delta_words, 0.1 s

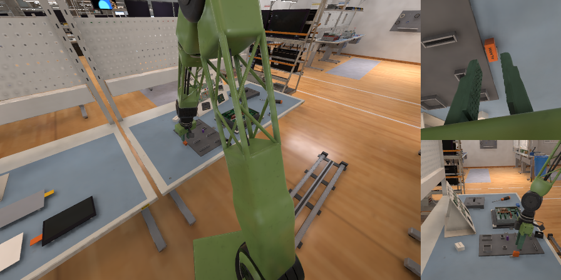R -152 565 643, -16 97 18, -73 1 -68, 26. Base. Camera 618, 0 66 75, 100 0 0

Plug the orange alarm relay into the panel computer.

R left 1 down 3 tipaway 0 B500500500
